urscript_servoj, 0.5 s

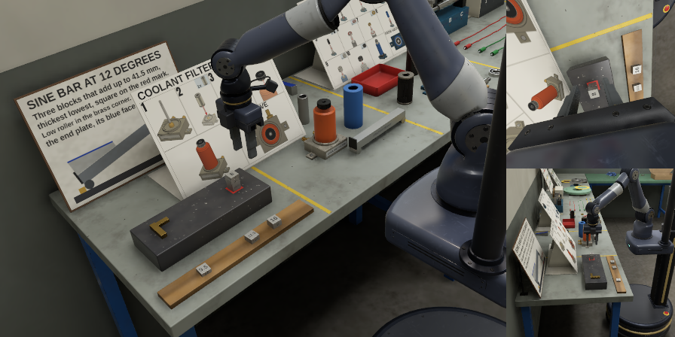R joints -34 39 76 0 65 -56, 473 280 143, 0 0 -100, -100 0 0, 44. Torso joints 527. Base. Camera -366 861 787, 67 -48 -57, -64 -76 -12
servoj([-0.5963, 0.6792, 1.3206, -0.0036, 1.1429, -0.9723])
rq_move(153)
set_torso([0.527])
set_base([0.000, 0.000, 0.0000])

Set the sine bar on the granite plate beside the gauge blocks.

servoj([-0.3886, 0.4597, 1.5369, -0.0036, 1.1454, -1.1887])
